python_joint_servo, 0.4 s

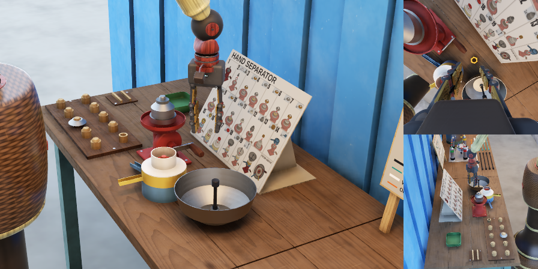R joints 7 32 36 80 0 31 -60, 625 -78 170, 1 0 -100, 79 -61 1, 47. Torso joints 372. Camera -122 -1538 956, 40 80 -45, 90 -45 1
arm.servo_j([0.130, 0.563, 0.636, 1.398, -0.005, 0.533, -1.041])
arm.gripper.move(0.047)
torso.move(0.372)

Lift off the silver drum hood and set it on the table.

arm.servo_j([-0.006, 0.414, 0.636, 1.513, 0.004, 0.580, -0.442])
arm.gripper.move(0.088)
